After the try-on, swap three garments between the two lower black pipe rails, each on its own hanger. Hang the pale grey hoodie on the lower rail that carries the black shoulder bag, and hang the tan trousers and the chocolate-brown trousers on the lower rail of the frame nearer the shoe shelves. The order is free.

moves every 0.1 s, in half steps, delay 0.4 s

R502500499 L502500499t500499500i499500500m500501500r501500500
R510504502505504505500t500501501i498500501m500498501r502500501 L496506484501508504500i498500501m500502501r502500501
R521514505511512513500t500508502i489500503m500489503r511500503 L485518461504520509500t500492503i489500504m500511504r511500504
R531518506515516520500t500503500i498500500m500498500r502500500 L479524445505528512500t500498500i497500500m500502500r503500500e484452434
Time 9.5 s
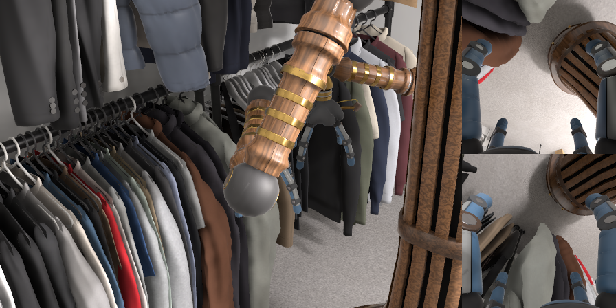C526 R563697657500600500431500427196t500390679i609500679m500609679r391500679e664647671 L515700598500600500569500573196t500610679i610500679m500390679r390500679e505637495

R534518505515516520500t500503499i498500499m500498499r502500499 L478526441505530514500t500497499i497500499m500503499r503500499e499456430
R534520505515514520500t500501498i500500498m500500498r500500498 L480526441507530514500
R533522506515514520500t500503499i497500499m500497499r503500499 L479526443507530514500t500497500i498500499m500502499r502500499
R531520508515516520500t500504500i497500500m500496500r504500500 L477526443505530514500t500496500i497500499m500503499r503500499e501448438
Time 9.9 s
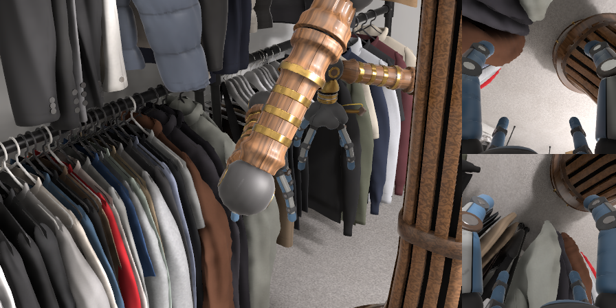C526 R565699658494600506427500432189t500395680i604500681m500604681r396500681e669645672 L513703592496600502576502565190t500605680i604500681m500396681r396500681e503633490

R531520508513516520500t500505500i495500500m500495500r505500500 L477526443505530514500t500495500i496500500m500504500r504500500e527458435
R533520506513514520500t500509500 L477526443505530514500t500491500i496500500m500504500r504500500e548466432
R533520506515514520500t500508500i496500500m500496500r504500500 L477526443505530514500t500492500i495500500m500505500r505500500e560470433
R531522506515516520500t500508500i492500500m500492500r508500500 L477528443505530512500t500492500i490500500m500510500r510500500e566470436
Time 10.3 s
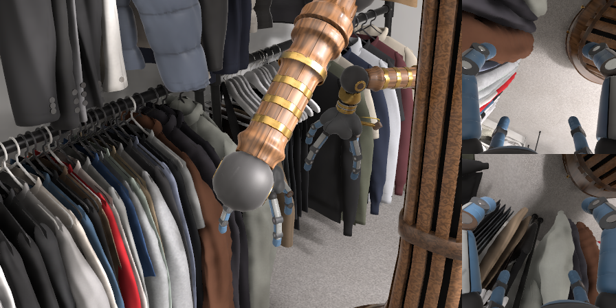C526 R572704660480596520420496440185t500398679i602500679m500602679r398500679e684638675 L507710580486599508588509546186t500603679i602500679m500398679r398500679e501622475

R531522506515516520500t500505500i496500500m500496500r504500500 L479528443507530512500t500501501i494500501m500506501r506500501e567468441
R531522506515516520500t500506500i492500500m500492500r508500500 L477526443507528514500t500494501i485500502m500515502r515500502e567468447
R531522506515516520500t500505500i496500500m500496500r504500500 L476526442505528514500t500501500i497500500m500503500r503500500e568470453
R531522506515514520500t500506500i491500500m500491500r509500500 L477526443505530514500t500495499i494500499m500506499r506500499e564470459
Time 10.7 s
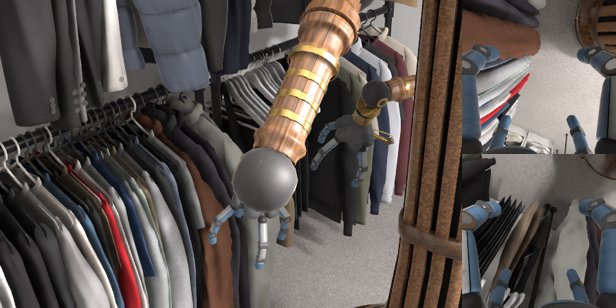C526 R578708662468589534414489450170t500407679i597500679m500597679r403500679e696632672 L501716567479596516596517524170t500593679i596500679m500403679r404500679e510613460

R531522506516514519500t500498500i495500500m500495500r505500500 L477528443507530514500t500493499i499500499m500500499r500500499e556472465
R522516504513512514500t500507501i483500501m500483501r517500501 L484520459506522510500t500495499i497500499m500502499r502500499e539480477
R510506502t500499500i498500500m500498500r502500500 L494506482t500497500i498500500m500502500r502500500e519492490
Rt500502499i500500499m500500499r500500499 L499500498t500501500e506500500
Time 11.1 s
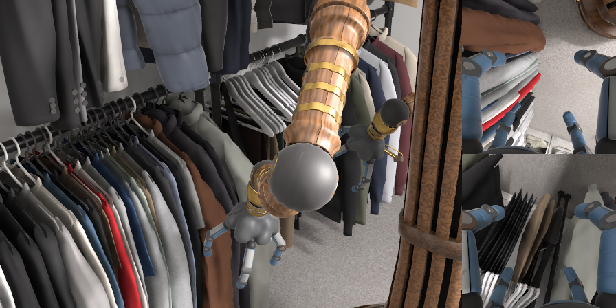C526 R585713663461578549411481459155t500414679i589500679m500589679r411500679e705629666 L496722555474593526596526502157t500590680i586500680m500414680r414500680e524607448

Rt500499499i499500499m500499499r501500499 Lt500493500i489500500m500511500r511500500e502502500
Rt500501500i502500500m500502500r498500500 Lt500498500i499500500m500501500r501500500
Ri502500500m500502500r498500500 Lt500494500i493500500m500507500r507500500
L502498500t500502500i505500500m500496500r495500500
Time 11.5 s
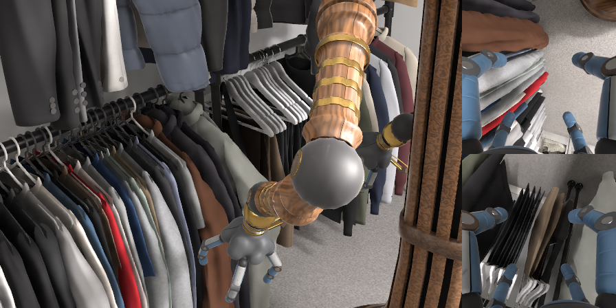C526 R588715664458571557410476463142t500417679i579500680m500579680r421500680e708629660 L493725548472591532594532491149t500585679i583500679m500416679r417500679e533602443

R500494500e499492506 L502494500e500494502
R500486500e499484506 L502486500e498486501
R502478500e500474502 L500476500e498476500
R502470500e502466500 L500468500e500468500
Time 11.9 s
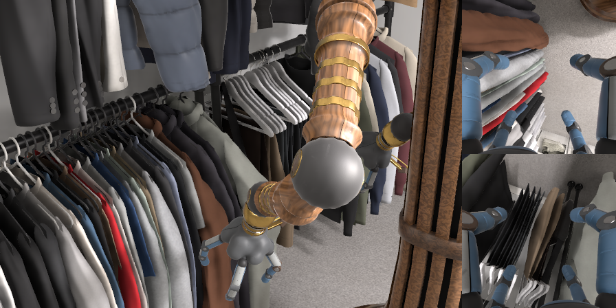C526 R588715664458571557410476463145t500417679i581500679m500581679r419500679e708629660 L493725548472591532594532491138t500580679i577500679m500422679r422500679e533602443

R500460500e502460500 L502460500e500462500
R500452500e502458500 L502452500e500456498
R502448500e504456501 L500448500e500454498
R502452500e504456499 L500452500e499456498
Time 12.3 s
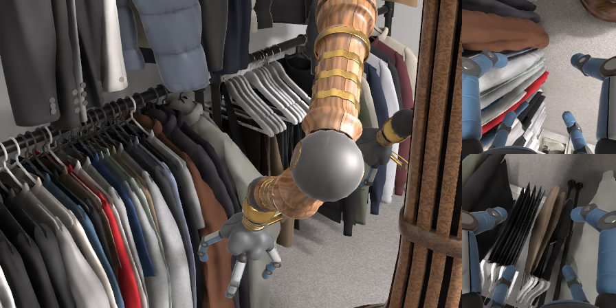C526 R588712664458571557410476463145t500417679i582500679m500582679r418500679e708626661 L493722548472591532594532491144t500582679i582500679m500419679r418500679e533599443

R500458500500500502500e502458499 L502458500e500460500
R500462500e500460500 L502460500500500502500e500460500
R502460500e500460500 L500458500e500460500
R500462500e500462500 L500460500e500460500
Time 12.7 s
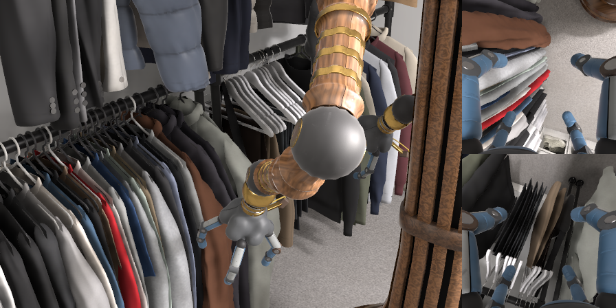C526 R588702664458571557410476463145t500417679i582500679m500582679r418500679e709617661 L493712548472591532594532491144t500582679i582500679m500419679r418500679e533590443

R500460500e500462500 L502460500e500460500
R500460500e500462500 L502460500e500462500
R502464500e500462500 L500462500e500462500
R502466500e500462500 L500464500e500464502
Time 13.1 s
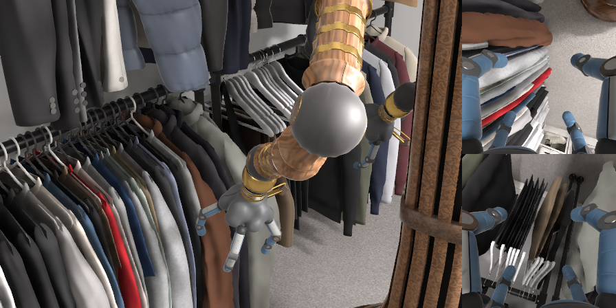C526 R588691664458571557410476463145t500417679i582500679m500582679r418500679e709607661 L493701548472591532594533491144t500582679i582500679m500419679r418500679e533580442

R502460500e500460500 L501460502e500462500
R500460500e500460500 L501460502e500462500
R500460500e500460500 L500460500e500460500
R501460502e500460500 L500458500e500460500
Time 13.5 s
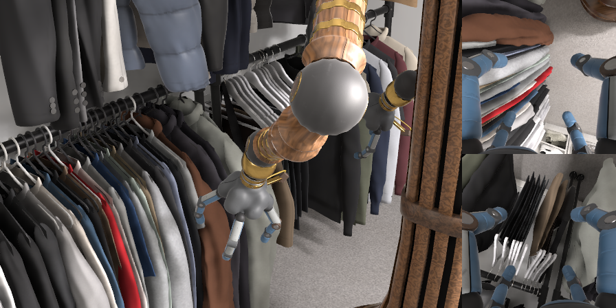C526 R588683664458571557410476463145t500417679i582500679m500582679r418500679e709599661 L493693548472591532594533491144t500582679i582500679m500419679r418500679e533572442

R501462502e500460500 L502462500e500462500
R502460500e500460500 L502460500e500460500
R500460500e500460500 L502460500e500460500
R500460500e498460500 L500460500e500460500
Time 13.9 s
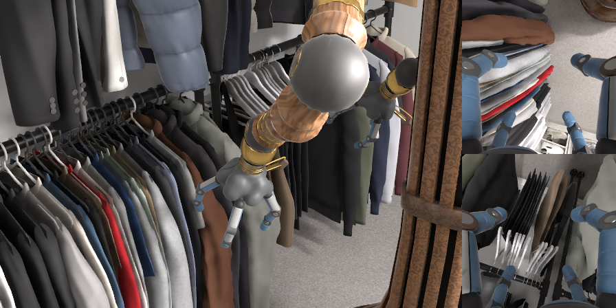C526 R588675664458571557410476463145t500417679i582500679m500582679r418500679e709590661 L493685548472591532594533491144t500582679i582500679m500419679r418500679e533563442

R502460500e500460500 L500458500e500460500
R502460500e500460500 L502458500e500460500
R502460500e500460500 L502460500e500460500
R500464500e498462500 L502464500e501462502
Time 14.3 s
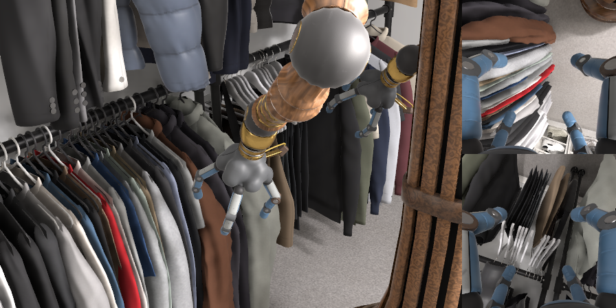C526 R588665664458571557410476463145t500417679i582500679m500582679r418500679e709581661 L493675548472591532594533491144t500582679i582500679m500419679r418500679e533554442

R500472500e496464499 L500470500e501466504
R502480500e496472499 L500480500e501476504
R502488500 L502490500
hold
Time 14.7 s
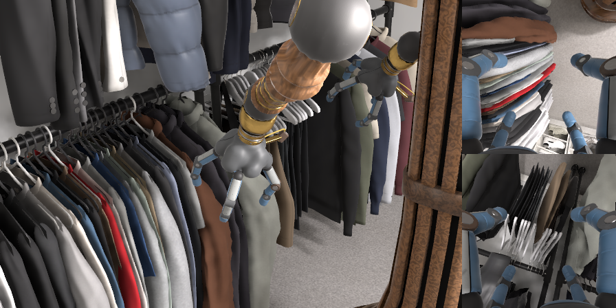C526 R588656664458571557410476463145t500417679i582500679m500582679r418500679e709572661 L493666548472591532594533491144t500582679i582500679m500418679r418500679e533545442

hold
hold
hold
R469500498509490496500t500503500i498500500m500498500r502500500 L499498504497512505500t500497500i499500500m500501500r501500500e504502501
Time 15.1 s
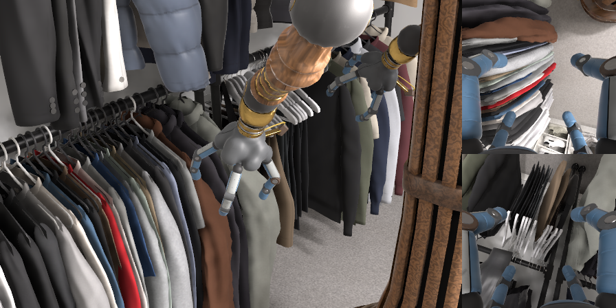C526 R588652664458571557410476463145t500417679i582500679m500582679r418500679e708566661 L493663548472591532594533491144t500582679i582500679m500418679r418500679e533540443

R437500494517482490500t500508500i491500500m500491500r509500500 L497498505493526513500t500492500i493500500m500507500r507500500e508504502
R425500493519480488500t500505500i495500500m500495500r505500500 L496500507492530515500t500496500i499500500m500501500r501500500e512506501
R425498493521480491500t500504500i494500500m500494500r506500500 L496500507492530515500t500497500i496500500m500504500r504500500e512506501
R425498493521480491500t500511499i484500499m500484499r516500499 L497500505492530515500i496500500m500504500r504500500e513506499
R427498494519480490500t500501500i496500500m500496500r504500500 L499498506492530515500e508504500
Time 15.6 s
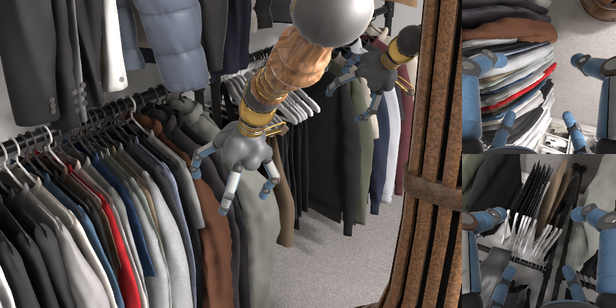C526 R585652664457570557411478460145t500418679i582500679m500582679r418500679e706568661 L493662548471590532593534487144t500582679i582500679m500419679r418500679e533540443

R430498492519480490500t500501500 L499498506494528515500t500498500i495500500m500504500r504500500
R430498492519480490500t500501500i503500500m500503500r497500500 L497498505494528515500t500495500i495500500m500505500r505500500
R429500494519478490500t500503500 L497500505492530515500t500495500i495500500
R427498494519478490500i498500500m500498500r502500500 L499500506493530513500t500496500i495500500m500505500r505500500
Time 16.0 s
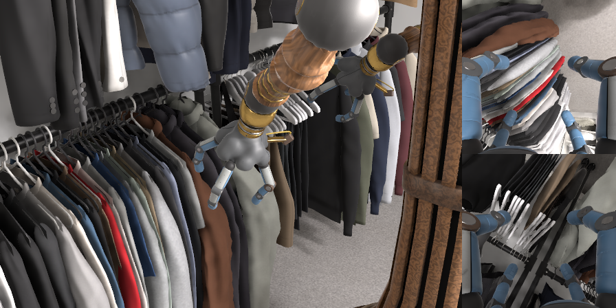C526 R568652663453564561418493444126t500426679i572500679m500572679r428500679e692577661 L491663550469589533583543463134t500577679i577500679m500423679r423500679e536541443

R429498494519480490500t500502500i497500500m500497500r503500500 L499500506493528513500t500495500i495500500m500505500r505500500
R429498494518480492500t500505500i491500500m500491500r509500500e449520491 L499498506492528515500t500495500i495500500m500505500r505500500
R432498493518478492500t500501500i499500500m500499500r501500500e450518493 L499498506492530515500t500495500i495500500m500505500r505500500
R431498495519478490500m500502500r498500500 L499498506492530515500t500495500i495500500m500505500r505500500e489496501
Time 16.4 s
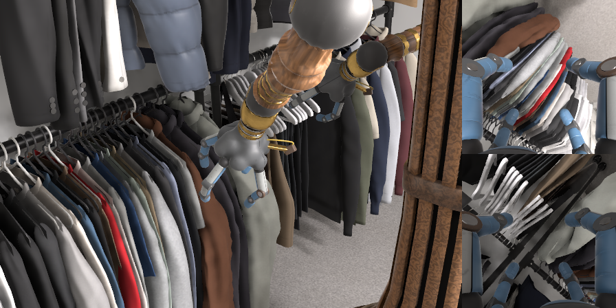C526 R552652662449559562428509431121t500430679i570500679m500570679r430500679e679584660 L490663551467587536566549443124t500572679i571500679m500429679r428500679e532540444

R431498495519478490500i504500500r496500500 L499498506492530515500t500495500i495500500m500505500r505500500e504502499
R432498493518480492500e460518469 L499498504494528515500t500495500i495500500m500505500r505500500e502500499
R431498495518480492500e462516463 L499498504494528515500t500495500i495500500m500505500r505500500e500498500
R430498499521478491500e461514467 L499498504492530515500i494500499m500506499r506500499e500500500
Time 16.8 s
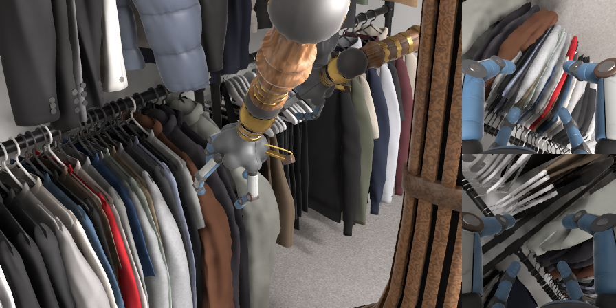C526 R537652661444554562439524424113t500433679i565500679m500565679r435500679e668589657 L489663552466586538549551429115t500567679i566500679m500433679r433500679e525538445

R430500499519478490500e463514458 L499500506492530515500t500489497i483500496m500517496r517500496e500500500
R431502505518480492500e462512453 L499500506492528515500t500496500i496500500m500504500r504500500e498500501
R431504513516484494500 L499498506492528515500t500496501i498500501m500502501r503500501e498500501
R429508519514486495500 L499498506492530515500t500497500i496500500m500504500r504500500e498500500
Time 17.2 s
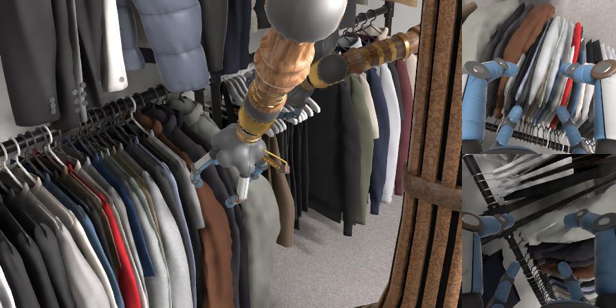C526 R520652659438550561454540421118t500432679i568500679m500569679r432500679e657593650 L488663553465584541525551418103t500561679i561500679m500439679r438500679e525538444

R428512525514486495500 L499498506492530515500t500488497i483500495m500517495r517500495e498500500
R433514528514488495500 L499500504495526513500t500497500i499500500m500501500r502500500e498498500
R460508519 L500498502498516508500t500495499i494500499m500507499r507500499e498498500
L502498500t500504502i508500503m500492503r492500503
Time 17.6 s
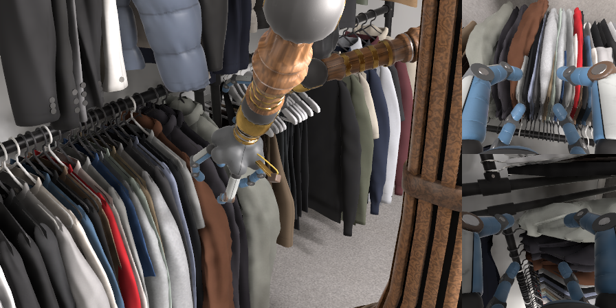C526 R503652660433545558470555422118t500431679i569500679m500569679r432500679e648595641 L487663555466583544499547412085t500554678i551500678m500449678r448500678e525538445

hold
hold
hold
hold
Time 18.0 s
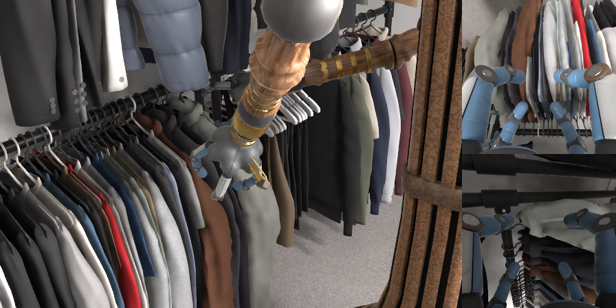C526 R486655665430543557479564426118t500431679i569500679m500569679r432500679e636597632 L486663556467582547475541412072t500547678i544500677m500455677r456500677e524538445

R502498500 L502498500i501500500
hold
R504496501
hold
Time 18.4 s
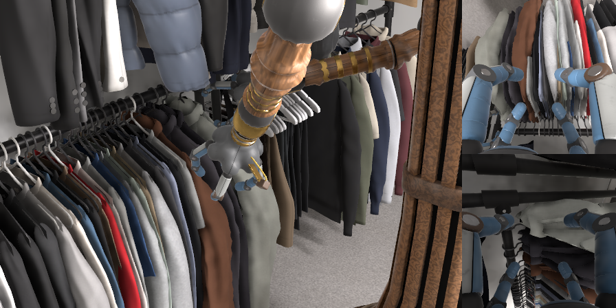C526 R487655666429543557479564426118t500431679i569500679m500569679r432500679e637597632 L487663556467582548475541412079t500550679i549500679m500451679r450500679e524538445

R504498501
hold
R491508510
R468526527
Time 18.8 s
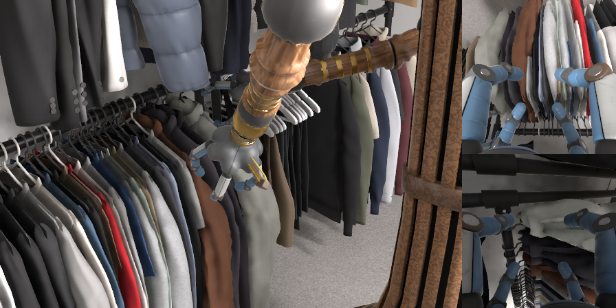C526 R487655666430543557479564426118t500431679i569500679m500569679r432500679e637597632 L487663556467582548475541412080t500550679i550500679m500451679r450500679e524538445

R455534538
R454532536
R459526533
R465522530
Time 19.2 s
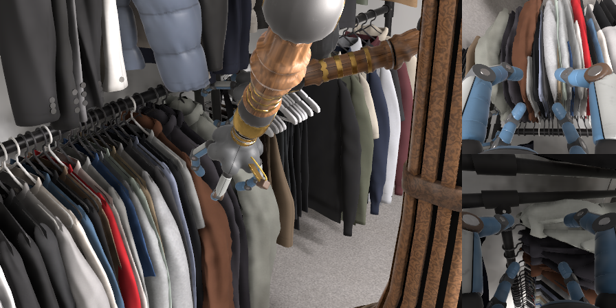C526 R486656667429543557479564426118t500431679i569500679m500569679r432500679e636597631 L487663556467582548475541412080t500550679i550500679m500451679r450500679e524538445

R472518528
R478514521
R483510516
R487506511
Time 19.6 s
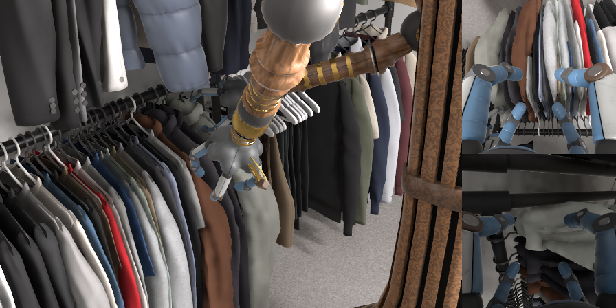C526 R475663675430543557479564426118t500431679i569500679m500569679r432500679e622596622 L486663556467582548475541412080t500550679i550500679m500451679r450500679e524538445

R492502506
R499500504
hold
hold
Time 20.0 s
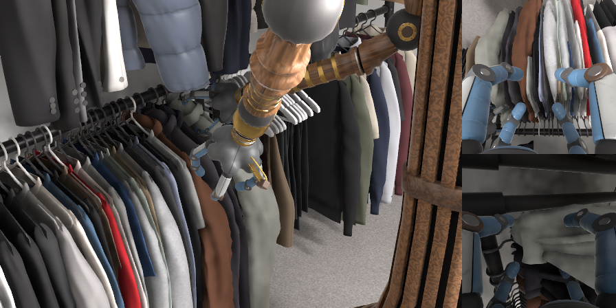C526 R469667680429543557479564426118t500431679i569500679m500569679r432500679e612593619 L487663556467582548475541412080t500550679i550500679m500451679r450500679e525538445

Rt500506500i494500500m500494500r506500500
Rt500511500i489500500m500489500r511500500
Rt500512500i488500500m500488500r512500500
Rt500512500i488500500m500502500r512500500
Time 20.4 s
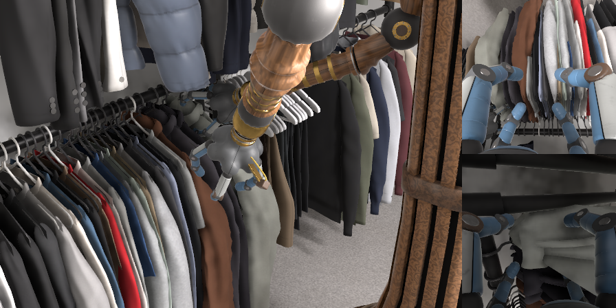C526 R468667681429543557479564426118t500431679i569500679m500569679r432500679e609593619 L487663556467582548475541412080t500550679i550500679m500451679r450500679e525538445

R504498501t500502500i497500500m501496500r503500500
Rt500509498i487500497m501483497r513500497
Rt500516495i476500492m501469492r524500492
Rt500523492i468500488m501462488r532500488
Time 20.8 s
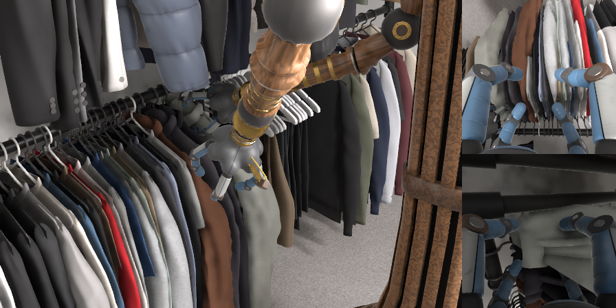C526 R468667681429543557479564426100t500443679i558500679m499562679r442500679e609593619 L487663556467582548475541412080t500550679i550500679m500451679r450500679e525538445

Rt500518494i475500491m503468489r525500491
Rt500489505i510501505m504507504r490500504
R507498506i512504505m505511505r488502505
Rt500493504i502503502m504502502r499501502 L504498501
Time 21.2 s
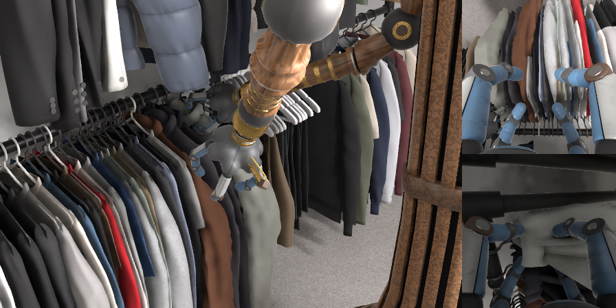C526 R468667681429543556479564426080t500453677i545500676m497553678r455500676e609593619 L487663556467582548475541412080t500550679i550500679m500451679r450500679e525538445

Rt500512497i483501495m503484496r517500495
Rt500522492i469500488m504470489r531500488
Rt500519492i472501488m504469487r529500487
Rt500510495m504473488r526501488
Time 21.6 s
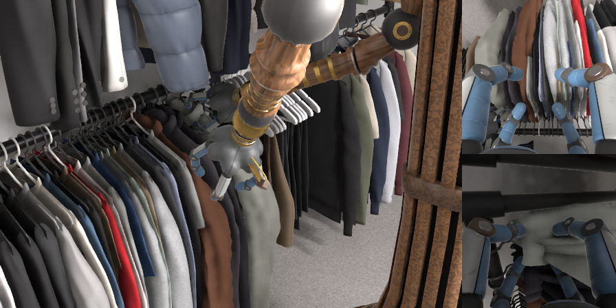C526 R468667681429543556479564426075t500453678i548500679m497548678r452500679e610593619 L487663556467582548475541412080t500550679i550500679m500451679r450500679e524538445

Rt500505497
Rt500505498
hold
Rm503476489
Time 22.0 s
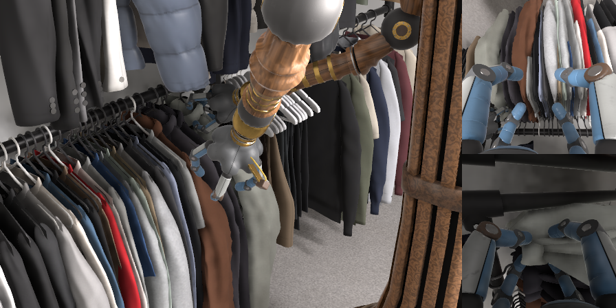C526 R468668680429543556480564426051t500471673i538496676m496541677r460498677e609593619 L487663556467582548475541412080t500550679i550500679m500451679r450500679e524538445

hold
hold
Rt500503499i488503496m501488496r513501496
Rt500500499i499500500m500500501r500500501
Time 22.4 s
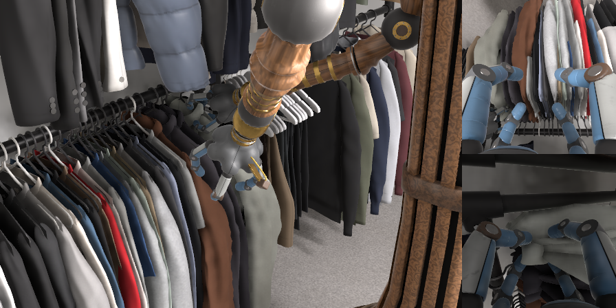C526 R468668681429543556480564426050t500471673i538496676m497540677r460498677e610593619 L487663556467582548475541412080t500550679i550500679m500451679r450500679e524538445

Rt500492505i501504502m503500501r500502501
Rt500500502i488504497m503487496r513501496
Rt500509497i476504490m503475489r525501489
Rt500515493i471503487m502471487r529501487
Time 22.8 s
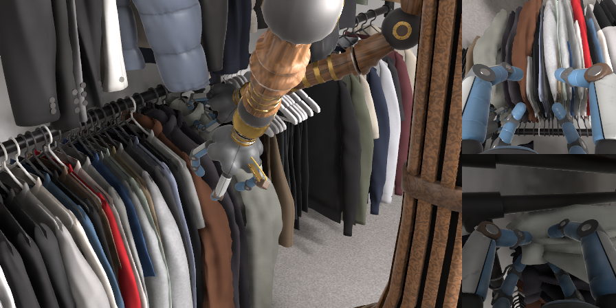C526 R468668681429543556480564426050t500470673i538496676m497540676r461498676e610593619 L487663556467582548475541412080t500550679i550500679m500451679r450500679e524538445

Ri472504487
Ri474505487
Rt500510495r527501487
hold
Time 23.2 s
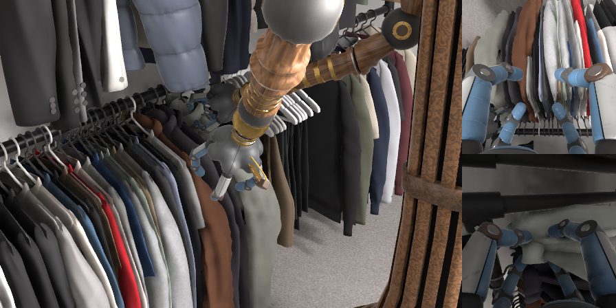C526 R468668681429543557479564426050t500470675i538496677m498539677r462499677e610593619 L487663556467582548475541412080t500550679i550500679m500451679r450500679e524538445

hold
Rt500505498i487503495m501486495r514501495
Rt500499500i500500501m500501500r500500501
Rt500499501i494504498m502493498r507501498
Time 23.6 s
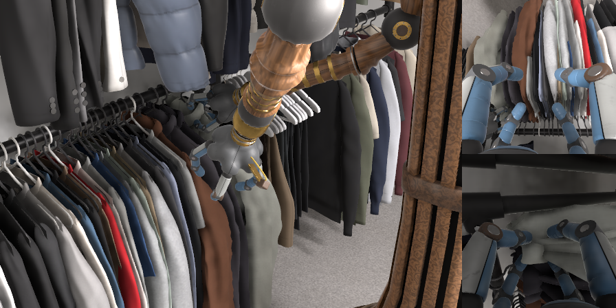C526 R468668681429543557479564426048t500471675i537496676m498538677r462499677e610593619 L487663556467582548475541412080t500550679i550500679m500451679r450500679e524538445

R502498500t500507497i482504492m502480492r519501492
Rt500514494i471504486m502470486r529500486
Ri472504487
hold
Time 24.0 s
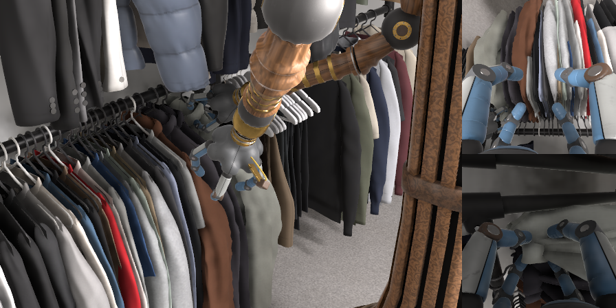C526 R468668681429543557479564426050t500470675i537496677m498540677r461499678e610593619 L487663556467582548475541412080t500550679i550500679m500451679r450500679e524538445

Ri475505488
hold
hold
Rt500506497i487502495m501485494r515500494
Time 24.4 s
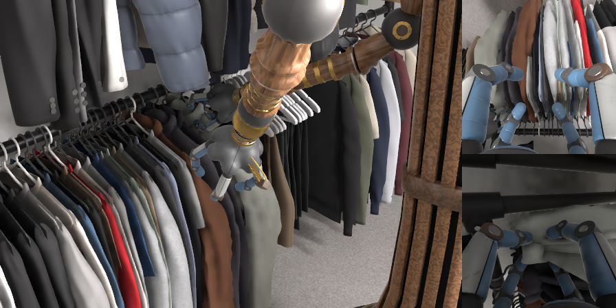C526 R468668681429542557479564426047t500472675i535495676m498538677r463499677e610593619 L487663556467582548475541412080t500550679i550500679m500451679r450500679e525538445

Rt500499500i499500500m500500501r500500501
Rt500499501i494505499m502493498r507501498
Rt500507498i482505493m502480492r520500492
Rt500515493i471504486m502470485r530500485
hold
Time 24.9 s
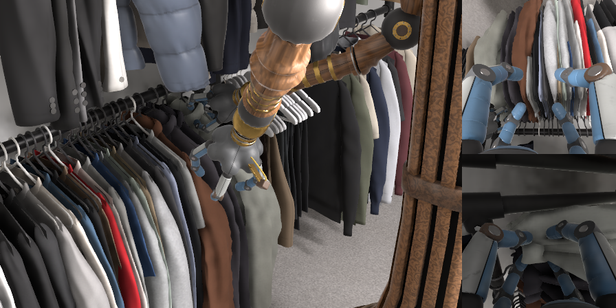C526 R468668681429542557479564426047t500471675i535495676m498538677r463499677e610593619 L487663556467582548475541412080t500550679i550500679m500451679r450500679e525538445

Ri473504486
Ri474505487
hold
hold
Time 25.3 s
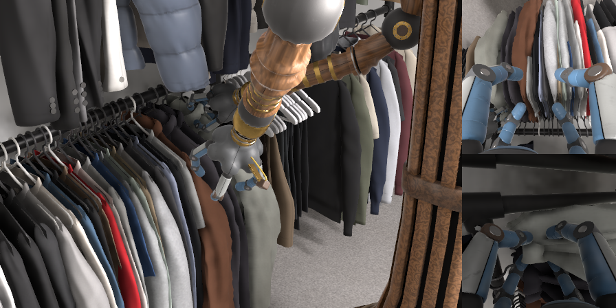C526 R468667681429543557479564426047t500472675i534496677m498538678r463500678e610593619 L487663556467582548475541412080t500550679i550500679m500451679r450500679e525538445

R502492500
R504488499
R507482496
R512476493
R516472487m502471486
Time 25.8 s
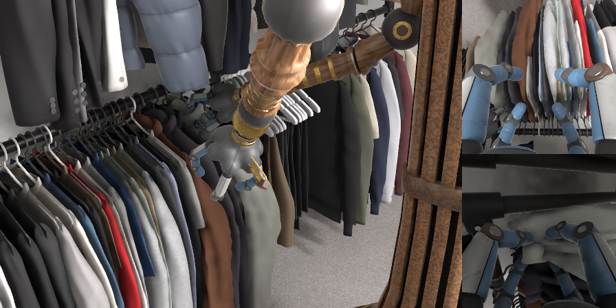C526 R468667681429543557479564426046t500472675i534495677m498538677r463500677e610593619 L487663556467582548475541412080t500550679i550500679m500451679r450500679e525538445

R520468485r529499485
R526468480
R531472475i475506488m501472487
R537480470
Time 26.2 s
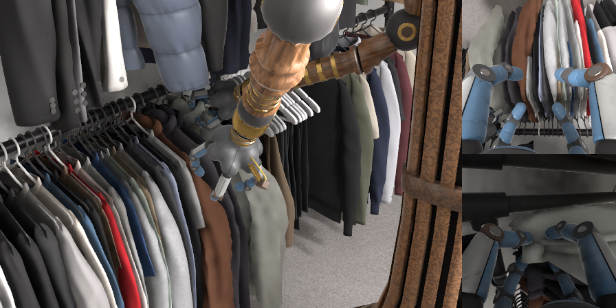C526 R469665680430544556480564426045t500472675i533495676m498537677r463500678e613594619 L486663556467582548475541412080t500550679i550500679m500451679r450500679e525538445

R542486465
R547490460i476507488
R547494460
R531496475
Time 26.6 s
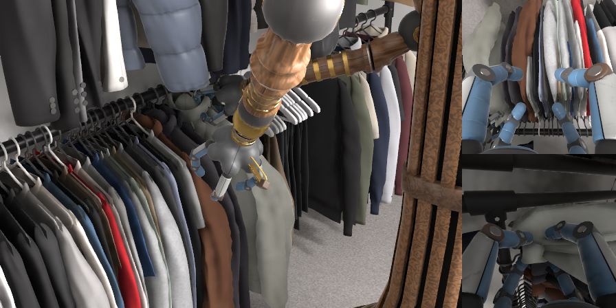C526 R475659675430544556480564425045t500473675i533495676m498537677r463500678e622596623 L487663556467582548475541412080t500550679i550500679m500451679r450500679e525538444

hold
hold
hold
R534486496505492505500e540498539
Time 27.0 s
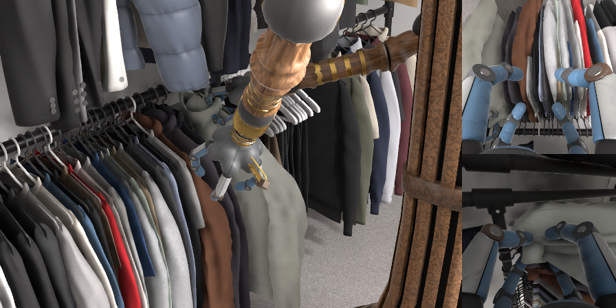C526 R484659666430544556480564425045t500473675i532495676m498537677r463500678e633597629 L487663556467582548475541412080t500550679i550500679m500451679r450500679e525538445

R568478493504484507500e579492578
R581474498505480505500r530498484e590486591
R580474502503478503500
R575474505501476502500
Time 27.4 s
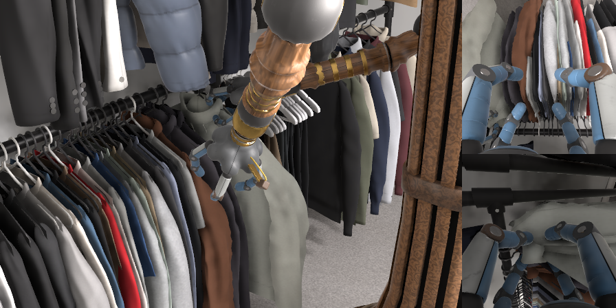C526 R485658665429544556480564425045t500473675i532495676m497537677r463500678e634597629 L486663556467582548475541412080t500550679i550500679m500451679r450500679e524538445

R572472510501476504500
R571472514501476504500i478507489r530499484
R572474518501476502500
R572474525501476504500e571446576
